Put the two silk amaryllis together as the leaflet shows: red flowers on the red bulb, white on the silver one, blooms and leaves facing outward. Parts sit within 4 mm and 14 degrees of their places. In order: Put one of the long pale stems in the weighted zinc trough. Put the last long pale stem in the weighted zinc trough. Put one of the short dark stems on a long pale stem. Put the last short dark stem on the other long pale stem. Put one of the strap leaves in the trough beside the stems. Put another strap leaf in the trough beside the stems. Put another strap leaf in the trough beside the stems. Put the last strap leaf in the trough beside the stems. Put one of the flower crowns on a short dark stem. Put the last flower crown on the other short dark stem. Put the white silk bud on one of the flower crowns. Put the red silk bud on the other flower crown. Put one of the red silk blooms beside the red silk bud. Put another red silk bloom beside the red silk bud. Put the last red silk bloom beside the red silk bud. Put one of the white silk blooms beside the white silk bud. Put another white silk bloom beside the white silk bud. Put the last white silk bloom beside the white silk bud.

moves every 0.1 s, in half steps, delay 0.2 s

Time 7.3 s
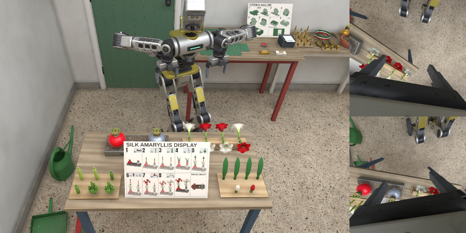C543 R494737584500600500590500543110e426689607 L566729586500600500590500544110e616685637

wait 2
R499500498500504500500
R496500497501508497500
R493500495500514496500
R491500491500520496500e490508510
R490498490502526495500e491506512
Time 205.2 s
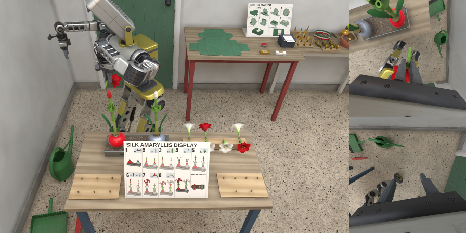C543 R306764680500600500468500595064e368717709 L419722552501600500408501538011e470670499

B500500565
B500500559
B500500552
B500500545
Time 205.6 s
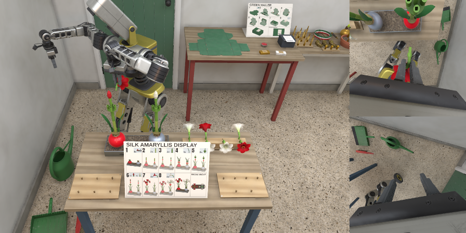C543 R294764647500600500447500585064e350717692 L433722548501600501401501516011e492670507

B500500537
R501500502 B500500528
B500500519
R499500503 B500500510
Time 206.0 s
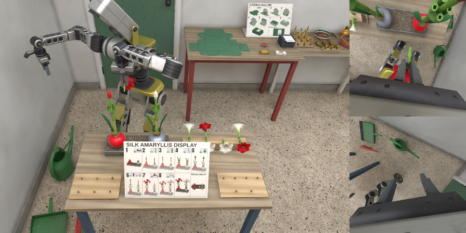C543 R291764630500600500438500578064e342717681 L441722547501600501400501505011e504670513

R499502503 L498500501
hold
hold
hold
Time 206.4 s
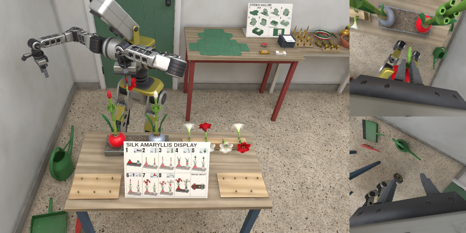C543 R291764628500600500437500577064e341717679 L442722547501600501400501503011e505670514

L491494491500498500500
L476488481
L458482466500496500500
L445476455500494500500
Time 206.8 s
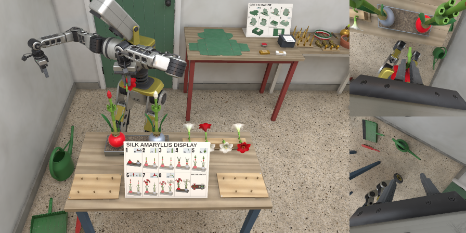C543 R291764628500600500437500577064e341717679 L439720545501600501400501502011e504670514

L439472452500494500500
L440474453500494500500e457490501
L454484462e465490503
L468494475500496500500
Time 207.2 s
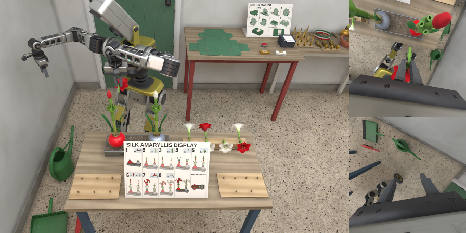C543 R291764628500600500437500577064e341717679 L429715536502600502400502499011e495669513

L483498486
hold
L500500500
hold
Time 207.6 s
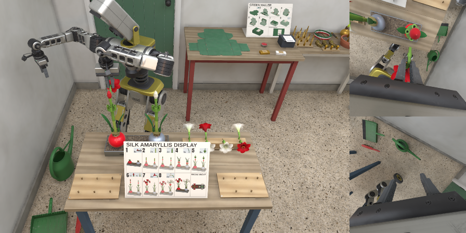C543 R291764628500600500437500577064e341717679 L423714531502600502400502496011e491668513

L502500499500498500500
L510496497501492502500
L520494496501482502500
L534490495503468501500
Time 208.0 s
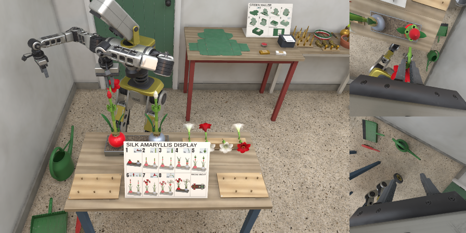C543 R291764628500600500437500577064e341717679 L423714531502600502400502495011e492669513

L545488495505454502500
L559484495508444502500e574496514
L569482496508438502500
L572480499506434503500
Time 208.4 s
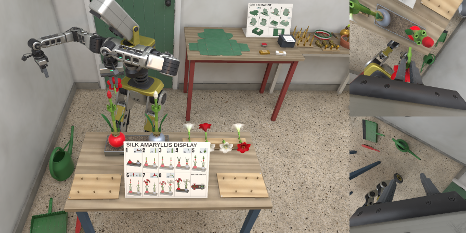C543 R291764628500600500437500577064e341717679 L431712530499600505405501469011e504668515

L574482502506434506500
L575480504506434506500
L575480504506434506500e588516543
L573480503503434505500
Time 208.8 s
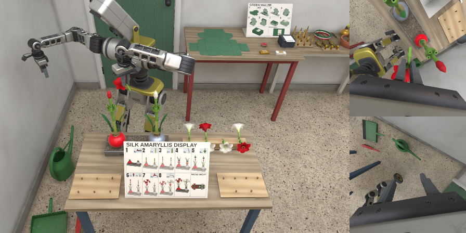C543 R291764628500600500437500577064e341717679 L447708530492599507431499428011e523671521

L569482505503436505500
L559484504503442505500
L546486500501448506500
L529492498500460504500
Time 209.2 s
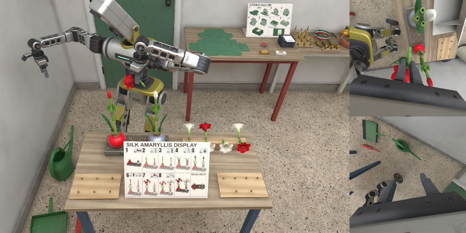C543 R291764628500600500437500577064e341717679 L462704531484599504472499404011e539676530

L515496498501474502500
L506498499500488500500
L500498500500496500500
L500500500
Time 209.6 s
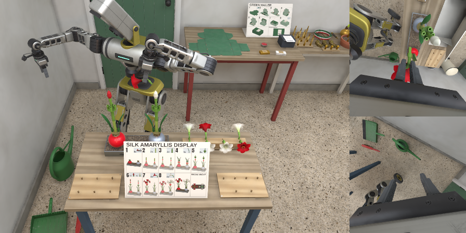C543 R291764628500600500437500577064e341717679 L468702531480598500498499400011e543679533

hold
B500500499
B500500489
B500500472
R499500503 L497500499 B500500456
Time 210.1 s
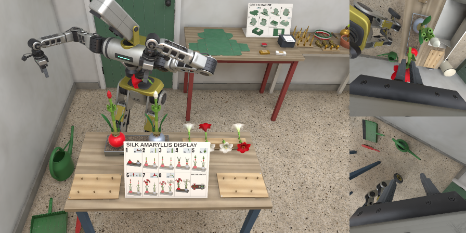C543 R291764629500600500437500578064e342717680 L467702531480598500497499400011e543679532

B500500451
L498500501 B500500458
B500500475
hold
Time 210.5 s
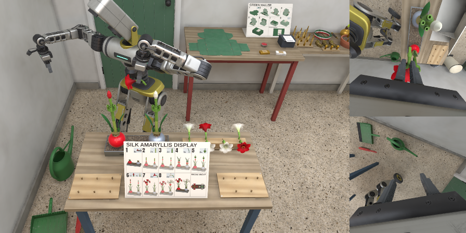C543 R295764649500600500448500585064e351717693 L456702529481598503484499401011e531679520

R501500497 L502500499
hold
hold
hold
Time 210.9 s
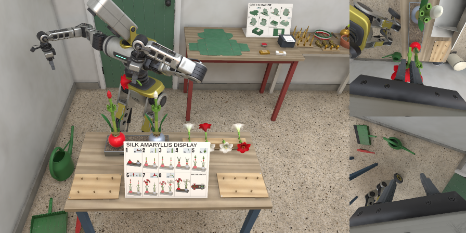C543 R295764651500600500449500586064e353717694 L455702528481598503483499401011e530679518

hold
R500510500e500510500 L500510500e500510500
R500526500e500526500 L500526500e500526500
R500542500e500540500 L500542500e500540500
R500550500e500542500 L500550500e502546499
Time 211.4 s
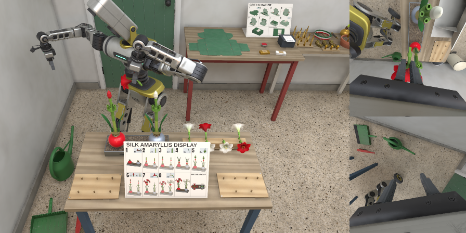C543 R295767651500600500449500586064e353720694 L455705528481598503483499401011e530681518

R500548500e501540502 L500550500e502546499
R500544500e500540500 L500544500e500542500
R500534500e500542500 L500534500e498536501
R500518500e500532500 L500516500e497524502
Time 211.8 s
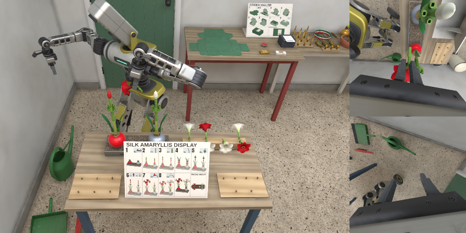C543 R295777651500600500449500586064e353728695 L455715528481598503483499401011e530691518

hold
hold
hold
hold
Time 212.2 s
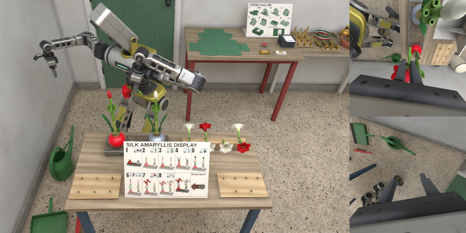C543 R295779651500600500449500586064e352733695 L455717528481598503483499402011e530694519

L501492493499490503500
L502480483498476505500
L507474464496460514500
L513472445495450519500
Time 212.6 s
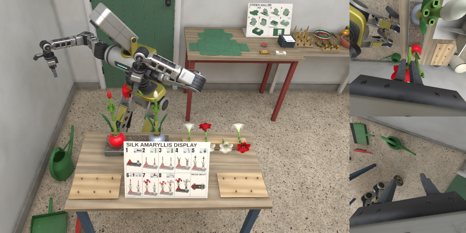C543 R295779651500600500449500586064e352732695 L455715527479598501491499400011e530694519

L523478430490440524500
L531486421488434527500
L543494417486432528500
L553500418485432527500
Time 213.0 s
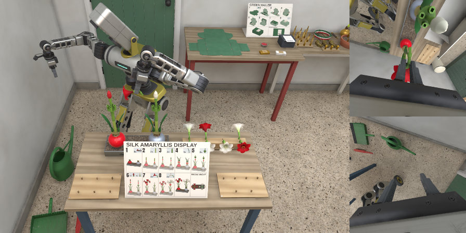C543 R295779651500600500449500586064e352732694 L459711513466592483533495406011e537701523

L560510427485432527500
L567516435486430524500
L574522443489430522500
L578528452490428519500
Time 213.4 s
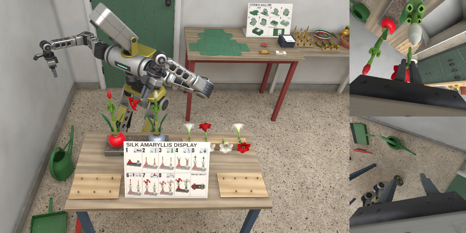C543 R295779651500600500449500586064e352732694 L472712497464582455576497435011e545715529

L587534463492428518500e519562538
L595540472494428515500
L595544481496428514500
L598546491498426513500e521532559
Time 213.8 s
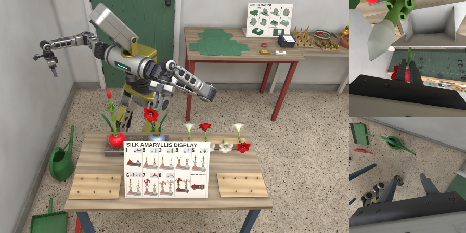C543 R295779651500600500449500586064e352732695 L488718489479575438597506476011e550728538

L598546500497426511500e527516572
L598548507496426509500e528504578
L600550515496426509500e525498582
L601552521496426509500e524484588
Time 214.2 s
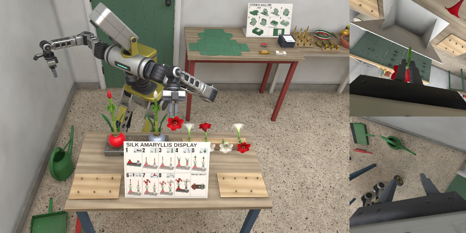C543 R295779651500600500449500586064e353732695 L511729488513573433592516535011e555733552

L602554530496426509500e516468587
L600554536495426507500e513458580
L598554539495426507500e507450567
L593554544497426506500e504438553
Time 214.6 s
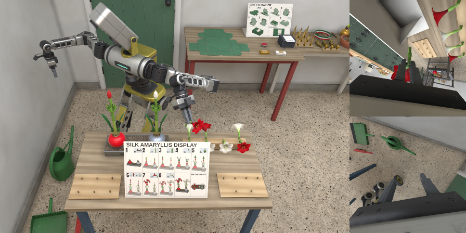C543 R295779651500600500449500586064e353732695 L530739493539573444564522573011e558727570

L589552549497426506500e500438541
L587552550497426506500e499456528
L582552553498426508500e497470511
L577552556500426509500e497466502
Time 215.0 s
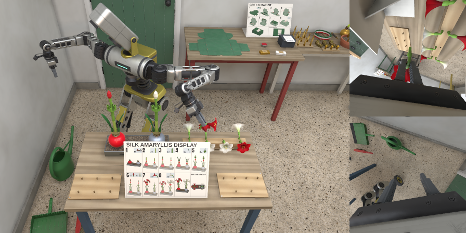C543 R295779651500600500449500586064e352733695 L553752504561574473509527596011e559716579

L573552558503426510500e496468493
L568550556508426510500e500484488
L558548555511428512500e499482473
L549546551514428513500e498476464
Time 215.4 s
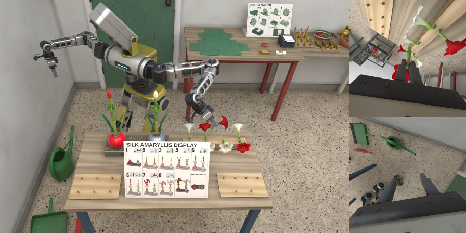C543 R295779651500600500449500586064e352732695 L568763516561578509456524586011e558710579

L540542547518430515500e496470452
L532542542520430516500e496480443
L525542536522430515500e493488430
L518542529523432512500e490496421
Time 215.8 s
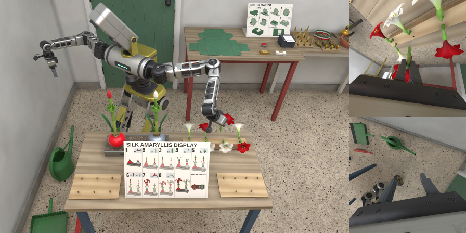C543 R295779651500600500449500586064e352732695 L577771526541580543420510559011e558705569

L509546520520438512500e489514423
L502550512517444509500e490534432
L498544505512456505500e491540448
L497532502506470503500
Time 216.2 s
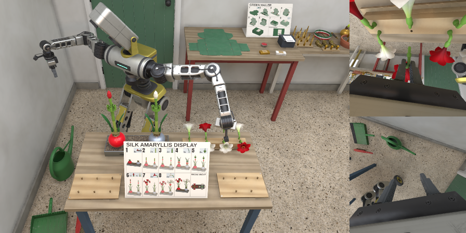C543 R295779651500600500449500586064e352732695 L580781531506574567401495515011e556708553

L498518501503484501500
hold
L500500500500500500500
hold
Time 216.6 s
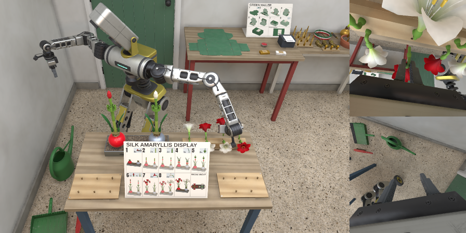C543 R295779651500600500449500586064e352732695 L579787532491570571400493495011e555712548

L499502498
L500508491503500505500
L498512485503500510500
L498514485502500508500
L498514492501500506500
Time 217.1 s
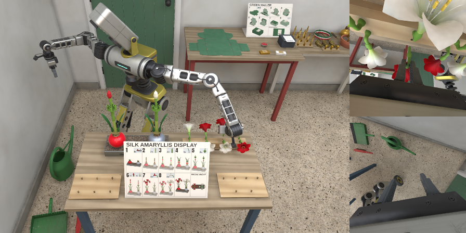C543 R295779651500600500449500586064e352732695 L579788531489569571401490494011e553714544

L501510497
hold
L500500500
hold
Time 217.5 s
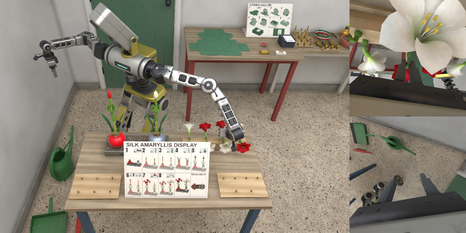C543 R295779651500600500449500586064e352732695 L579791529487568572401487494011e552716541

hold
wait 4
L500502500
hold
L500500500
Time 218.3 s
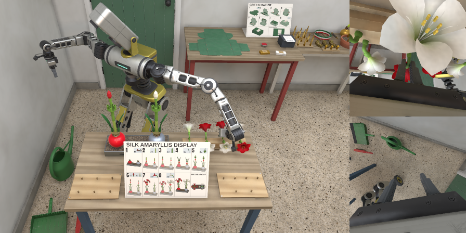C543 R295779651500600500449500586064e352732695 L579791529487568572401487494011e552716541

hold
L500500500
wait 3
L500502500
hold
L500502500
L500504500
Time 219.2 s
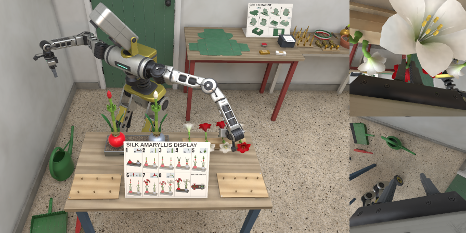C543 R295779651500600500449500586064e352732695 L579791529487568572401487494011e552716541

hold
L500502500
L500502500
hold
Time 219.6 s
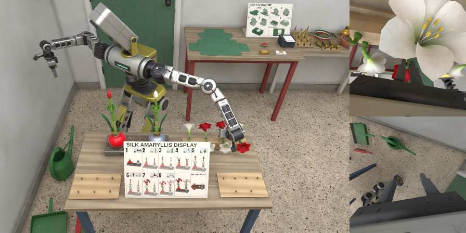C543 R295779651500600500449500586064e352732695 L579792529487568572401487494011e552717541

L500504500
hold
hold
hold
L499502498
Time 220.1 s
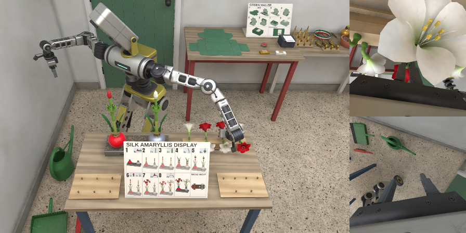C543 R295779651500600500449500586064e352732695 L579792529487568572401487494011e552717540

hold
hold
L502502499
L502504499
hold
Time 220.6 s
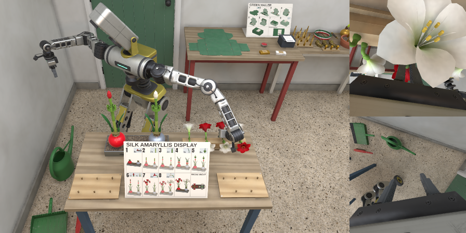C543 R295779651500600500449500586064e352732695 L579792529487568572401487494011e552717540

L499502498
L499502498
hold
L499502498
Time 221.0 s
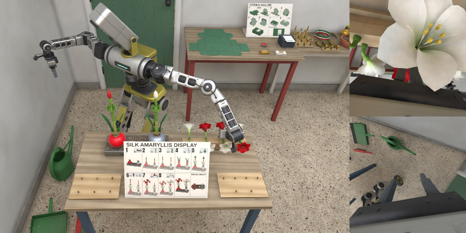C543 R295779651500600500449500586064e352732695 L579793529487568572401487494011e551717540

L499504498
hold
hold
L502502499
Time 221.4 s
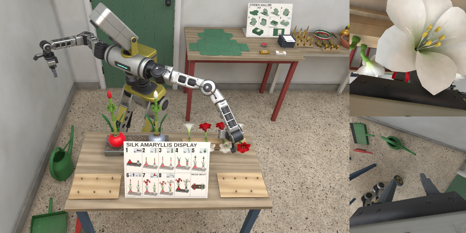C543 R295779651500600500449500586064e352732695 L579794529487568572401487494011e551718539

hold
L499502498
L499502498
hold
L502504499
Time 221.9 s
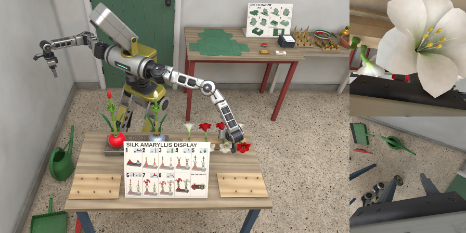C543 R295779651500600500449500586064e352732695 L579794529487568572401487494011e551718539

hold
hold
L499502498
hold
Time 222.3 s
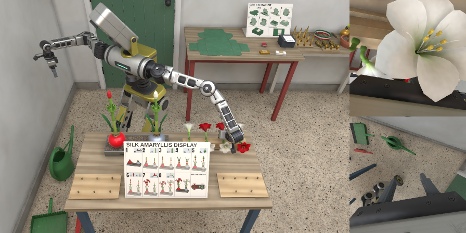C543 R295779651500600500449500586064e352732695 L579794529487568572401487494011e551718539

L499504498
hold
hold
L502502499
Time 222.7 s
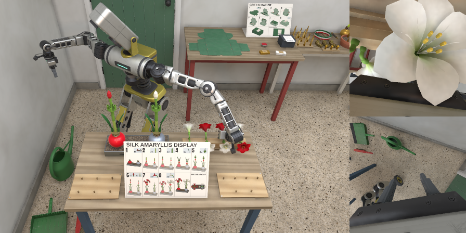C543 R295779651500600500449500586064e352732695 L579795529487568572401487494011e551718538

hold
L499502498
L499502498
L500504500
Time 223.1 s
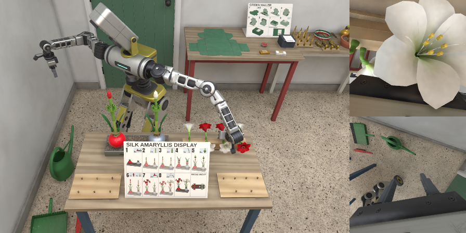C543 R295779651500600500449500586064e352732695 L579795529487568572401487494011e551718538

hold
hold
L502502499
hold
hold
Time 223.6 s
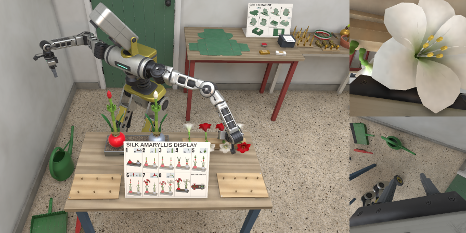C543 R295779651500600500449500586064e352732695 L579796529487568572401486494011e551718538

hold
L500504500
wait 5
L502502499
hold
L499502498
hold
L497504499
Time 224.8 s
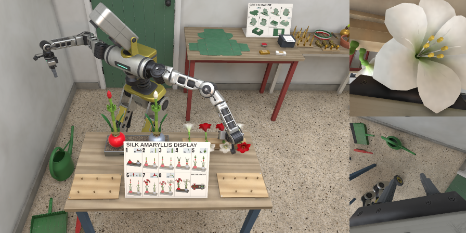C543 R295779651500600500449500586064e352732695 L579796529487568572401487494011e551719538

L498502501
hold
L499502503
L501502502
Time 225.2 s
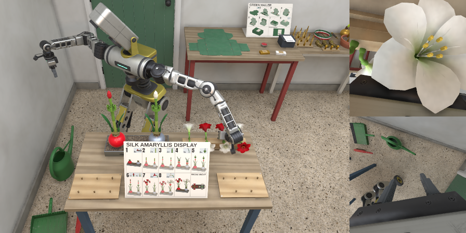C543 R295779651500600500449500586064e352732695 L579796529487568572401487494011e551718538

L503502501
hold
L504502500
hold
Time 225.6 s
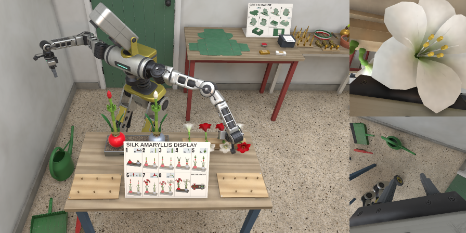C543 R295779651500600500449500586064e352732695 L579796529487568572401486494011e551718538

L503502496
hold
L500504496
hold
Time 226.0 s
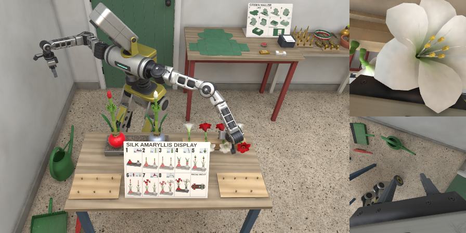C543 R295779651500600500449500586064e352732695 L579796529486568572401486494011e550719537

L497502495
hold
L495504496
L494504497
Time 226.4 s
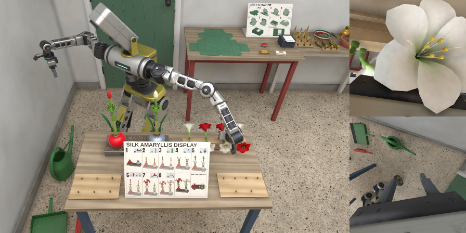C543 R295779651500600500449500586064e352732694 L579796529487568573401487494011e550719537

L492504498
L493504499
L494502501
hold
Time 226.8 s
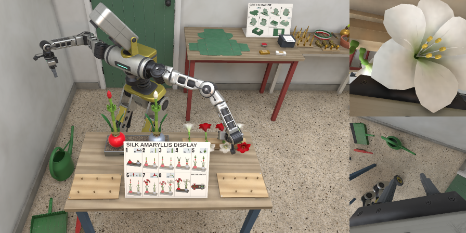C543 R295779651500600500449500586064e353732694 L579796529488568572401488494011e551718538

L497502502
L498502501
L500504500
L500502500
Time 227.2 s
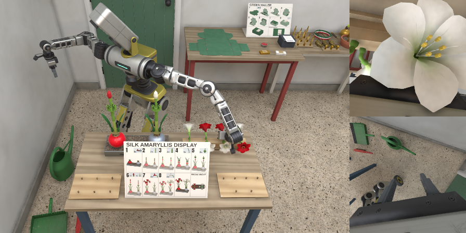C543 R295779651500600500449500586064e352732695 L579796529487568572401487494011e551718538

L503502501
hold
hold
hold
